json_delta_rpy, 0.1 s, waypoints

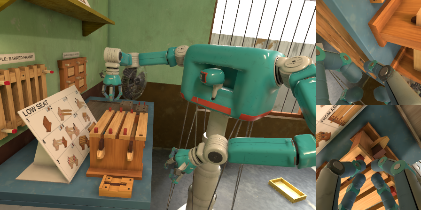R 450 -344 230, 0 0 -100, -82 57 0, 16, tips 0 -14 123, 14 0 123, 0 15 123, -15 0 122. L 433 70 79, 20 -71 -68, 81 -27 52, 6, tips 0 0 123, 19 0 91, 0 -19 91, -19 0 91. Base. Camera 866 456 505, -64 -70 -31, -76 65 10

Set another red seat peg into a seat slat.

{"right": {"position": {"x": -48.1, "y": -37.1, "z": 14.0}, "rotation": {"roll": 0.1, "pitch": 0.1, "yaw": 0.5}, "grip": 0.14, "thumb": {"thumb_x": 0.0, "thumb_y": -0.9, "thumb_z": 0.0}, "index": {"index_x": 1.6, "index_y": 0.0, "index_z": 0.0}, "middle": {"middle_x": 0.0, "middle_y": -0.1, "middle_z": -0.1}, "ring": {"ring_x": -1.4, "ring_y": 0.0, "ring_z": 0.5}}, "left": {"position": {"x": -1.0, "y": -0.2, "z": 0.8}, "rotation": {"roll": 0.4, "pitch": 0.2, "yaw": -0.1}, "grip": 0.04, "thumb": {"thumb_x": 0.0, "thumb_y": 0.0, "thumb_z": 0.8}, "index": {"index_x": -0.7, "index_y": 0.0, "index_z": 0.6}, "middle": {"middle_x": 0.0, "middle_y": -0.6, "middle_z": 0.4}, "ring": {"ring_x": 0.7, "ring_y": 0.0, "ring_z": 0.6}}, "base": {"forward": 0.5, "left": 0.0, "turn_left": 0.0}}
